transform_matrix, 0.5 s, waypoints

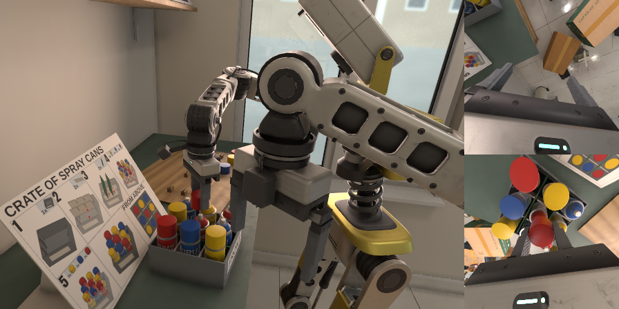R 457 44 166, 0 0 -100, 36 -93 0, 42. L 386 395 308, 0 0 -100, -57 82 0, 110. Base. Camera 496 709 566, -15 -91 -38, -99 14 6
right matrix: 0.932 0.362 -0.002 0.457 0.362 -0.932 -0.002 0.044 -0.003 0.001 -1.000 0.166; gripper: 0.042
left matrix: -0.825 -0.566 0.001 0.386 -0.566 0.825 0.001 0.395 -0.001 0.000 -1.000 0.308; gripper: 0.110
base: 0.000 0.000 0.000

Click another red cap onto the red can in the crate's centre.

right matrix: 0.932 0.361 0.001 0.458 0.361 -0.932 0.005 0.050 0.002 -0.005 -1.000 0.160; gripper: 0.033
left matrix: -0.824 -0.566 0.001 0.386 -0.566 0.825 0.000 0.394 -0.001 0.000 -1.000 0.308
